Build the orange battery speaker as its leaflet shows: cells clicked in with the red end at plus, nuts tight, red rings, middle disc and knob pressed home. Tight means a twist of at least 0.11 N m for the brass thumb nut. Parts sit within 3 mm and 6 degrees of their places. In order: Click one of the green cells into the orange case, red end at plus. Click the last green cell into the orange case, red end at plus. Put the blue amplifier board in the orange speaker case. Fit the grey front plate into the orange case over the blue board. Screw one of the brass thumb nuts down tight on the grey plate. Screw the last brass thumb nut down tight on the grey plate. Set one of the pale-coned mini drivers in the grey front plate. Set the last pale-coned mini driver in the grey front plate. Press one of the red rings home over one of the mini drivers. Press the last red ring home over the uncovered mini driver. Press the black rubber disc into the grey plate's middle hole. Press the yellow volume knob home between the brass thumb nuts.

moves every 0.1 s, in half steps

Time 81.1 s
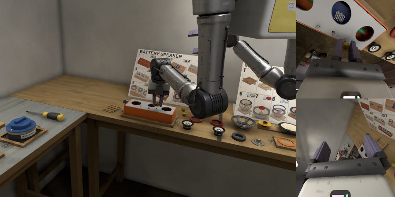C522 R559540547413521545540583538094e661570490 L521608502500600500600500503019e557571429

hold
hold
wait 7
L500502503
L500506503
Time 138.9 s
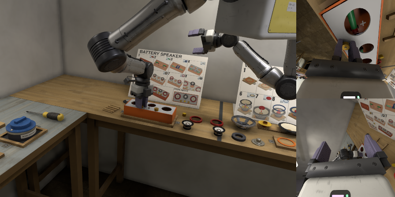C522 R559540547413521545540583538094e661571490 L503615508500600500578500563019e473538438

L500502500500610500500
L500502500500608500500
L500502500500594500500
L500502500500568500500
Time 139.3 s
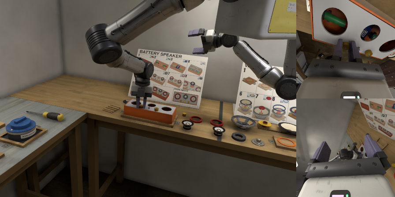C522 R559540547413521545540583538094e661571490 L503615508500600500599500484019e469533443

L500502500500540500500
hold
L500502500502504501500
hold
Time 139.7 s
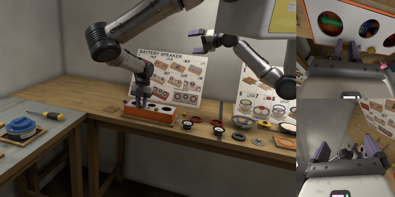C522 R559540547413521545540583538094e661571490 L503615508500600500596500473019e469532444

hold
L500500500500500500500
hold
hold
hold
L500500500500500500510
L500500500500500500507
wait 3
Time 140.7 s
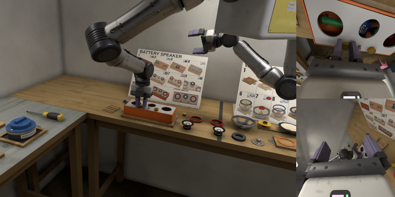C522 R559540547413521545540583538094e661571490 L503615508500600500596500472026e469532443

hold
hold
hold
hold
hold
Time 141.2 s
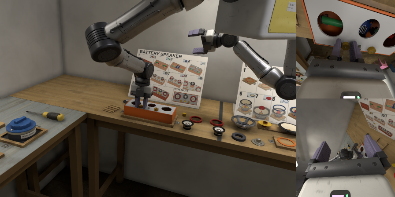C522 R559540547413521545540583538094e661571490 L503615508500600500596500472026e469532443

L500500500500466500500
L500502500500430500500
L501502498500406500500
L500500500500394500500
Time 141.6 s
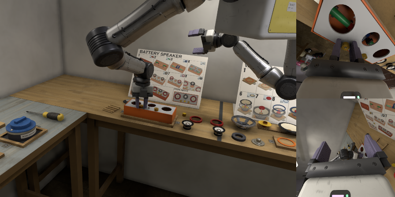C522 R559540547413521545540583538094e661571490 L503615508500600500597500526026e470535441

L500500500500388500500
L500500500500386500500
L500500500500386500500
L500500500500386500500
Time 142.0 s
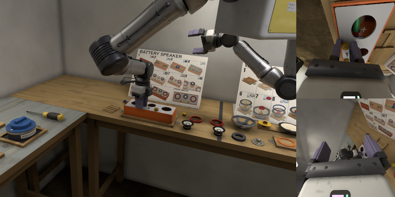C522 R559540547413521545540583538094e661571490 L503615508500600500544500590026e474540437

L500502500500386500500
L501500498500386500500
L501500498500386500500
L500500500500386500500
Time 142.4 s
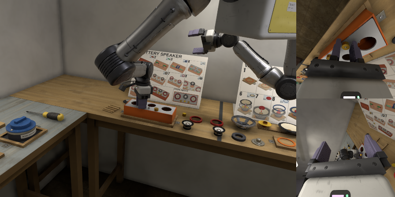C522 R559540547413521545540583538094e661571490 L503615508500600500461500592026e480547433

L500500500500386500500
L500500500500390500500
L500500500500402500500
L500500500500422500500
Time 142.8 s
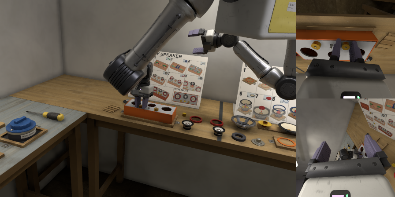C522 R559540547413521545540583538094e661571490 L503614508500600500408500539026e487553429

L500500500500456500500
hold
hold
L499500502500500500487
hold
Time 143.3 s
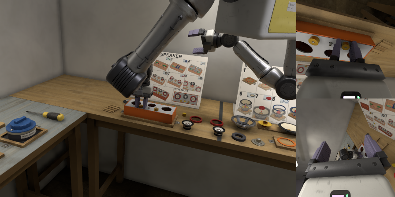C522 R559540547413521545540583538094e661571490 L503615508500600500404500527026e490555429

hold
hold
hold
hold
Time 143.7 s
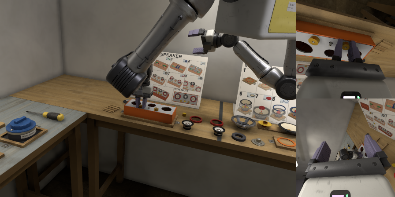C522 R559540547413521545540583538094e661571490 L503615508500600500404500527020e490555429

L500500500500506500500
L500500500500534500493
L500500500502566501504
L500500500500588500500
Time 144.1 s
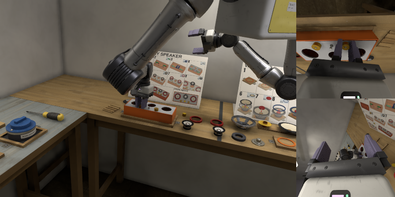C522 R559540547413521545540583538094e661571490 L503615508500600500418500557020e487553429

L500500500500598500500
L500500500500602500500
L500500500500602500500
L500500500500604500500
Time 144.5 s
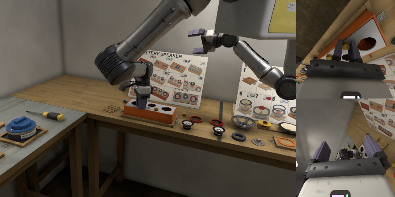C522 R559540547413521545540583538094e661571490 L503615508500600500479500598020e480547433

L500500500500604500500
L500500500502602501500
L500500500500602500500
L500498500500604500500
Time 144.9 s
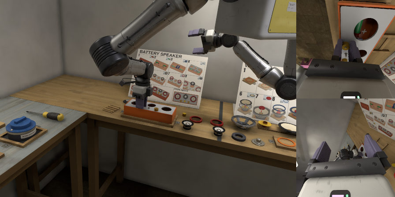C522 R559540547413521545540583538094e661571490 L503615508500600500552500585021e475541437

L500498500500604500500
L499498502500604500500
L499498502500602500500
L502498501500602500500
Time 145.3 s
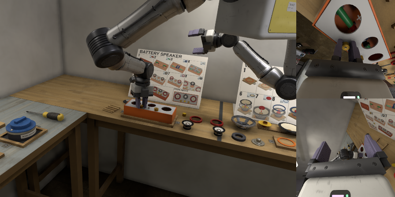C522 R559540547413521545540583538094e661571490 L503615508500600500594500534021e471535441

L500500500500598500500
L500500500500578500500
L500500500500554500500
L500500500500528500500
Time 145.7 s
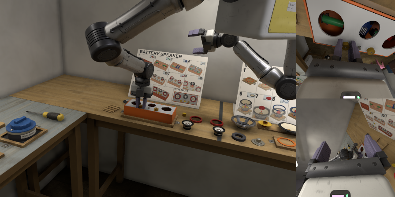C522 R559540547413521545540583538094e661571490 L503615508500600500597500474020e469531444

L500500500500510500500
hold
hold
L500500500500500500510
L500500500500500500507
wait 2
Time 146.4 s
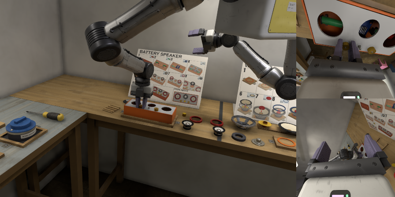C522 R559540547413521545540583538094e661571490 L503615508500600500596500472023e468531444

hold
hold
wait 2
L500500500500500500487
hold
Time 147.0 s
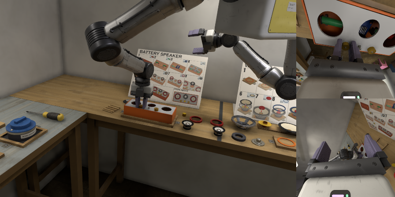C522 R559540547413521545540583538094e661571490 L503615508500600500596500472020e468531444

hold
hold
L500500500500506500493
L500500500500516500504
L500500500500524500500
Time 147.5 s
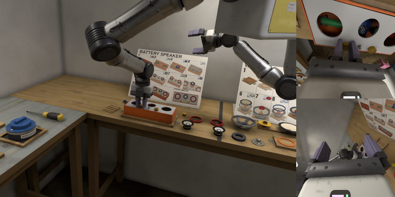C522 R559540547413521545540583538094e661571490 L503615508500600500595500468020e468531444

L500500500500528500500
L500500500500522500500e493484515
hold
hold
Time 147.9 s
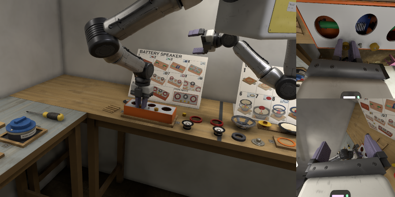C522 R559540547413521545540583538094e661571490 L503615508500600500589500455020e467528446

hold
hold
hold
L500498500500502500510
L500498500500502500507
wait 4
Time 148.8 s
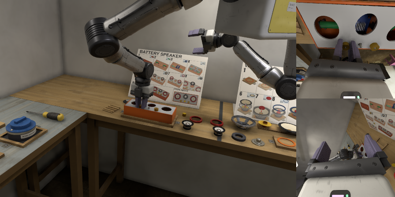C522 R559540547413521545540583538094e661571490 L503615508500600500589500454024e467528446

hold
hold
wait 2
L503476500500496500540
L507456498500488500540
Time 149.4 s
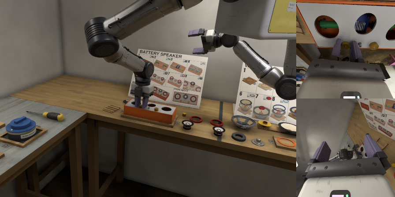C522 R559540547413521545540583538094e661571490 L503613508500600500589500455026e467528446

L521458494506460500540
L539474488510432498540
L553492484513414498535
L555502484516404500500
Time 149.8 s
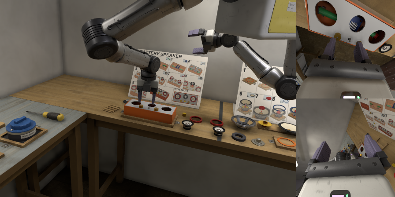C522 R559540547413521545540583538094e661571490 L510606506500600507600501498057e467530441

L555504484516400503500
L554504483515398504500
L554506483512398508500
L552506482511398509500
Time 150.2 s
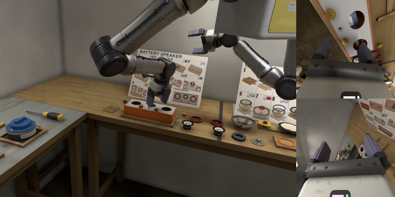C522 R559540547413521545540583538094e661571490 L522607502488598513574500567074e476543436

L554504480510398513500
L553504477507398514500
L553506477504398514500
L552506476500402516500e599562498
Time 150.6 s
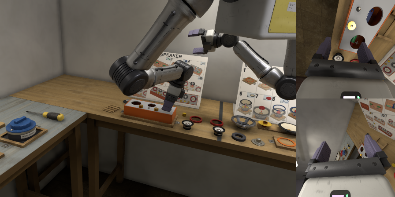C522 R559540547413521545540583538094e661571490 L533608498472596502507500600074e493557435

L548504478498414514500
L542502481498428512500
L536502483497434510500e540516521
L537502484496438507500e486488559
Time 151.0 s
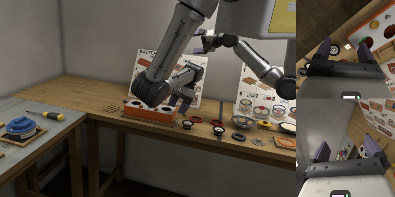C522 R560541547413521545540583538094e661571490 L543609493468593482451500587074e509565436

L532502487495440506500e465474572
L530502486492440506500e479478558
L542502481490432505500e502490538
L556504477489416504500e509498526
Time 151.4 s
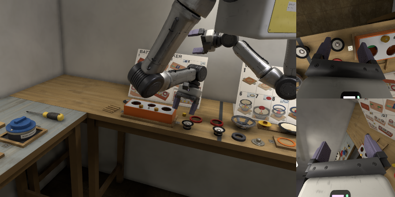C522 R559540547413521545540583538094e661571490 L551609490476590464416500555074e506561448

L562504477486402504500e503498518
L563504478485398503500e493494515
L566504478484398500500e487494497
L567502480485398496500e501510462
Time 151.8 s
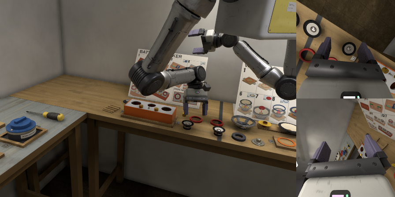C522 R559540547413521545540583538094e661571490 L565610485508585448401500484074e505561450

L570502483485398493500e518524426
L570504483488398490500e529528407
L567504486491398489500
L564504489492398488500
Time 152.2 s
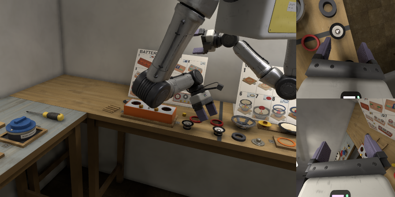C522 R559540547413521545540583538094e661571490 L580611482550578462440500420074e511566432

L563504491495400485500
L559504492499406486500
L548502496499420489500
L534502497502440491500
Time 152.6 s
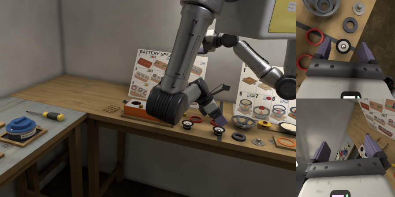C522 R559541547413521544540583538094e661571490 L592612480570571502504499400074e523567407

L520502501502462494500
L510500501501482498500
hold
hold
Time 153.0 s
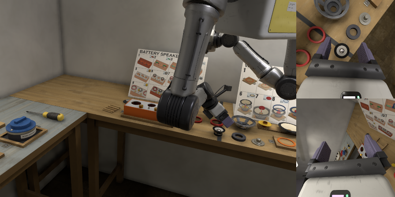C522 R559540547413521545540583538094e661571490 L595612480570570515521500402074e528567400

hold
hold
L495518503
L491536508
L492542506
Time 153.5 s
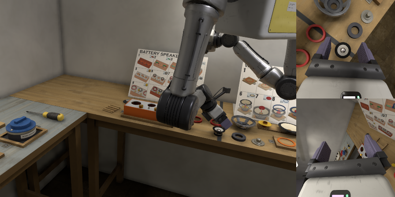C522 R559540547413521545540583538094e661571490 L594616481570570515521500402074e528567401

L497536503501500498500
L500522500
L500508500
hold
